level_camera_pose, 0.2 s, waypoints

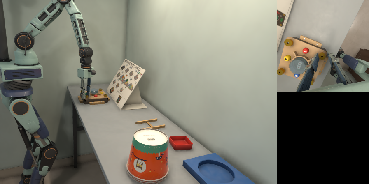R -316 480 1348, 0 100 -2, -46 -1 -89, 36. Base. Camera 543, 2 31 95, 100 -7 0
R421620587500600498454499411036 B500500500

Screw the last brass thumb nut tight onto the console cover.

R421620587500600499503499400036
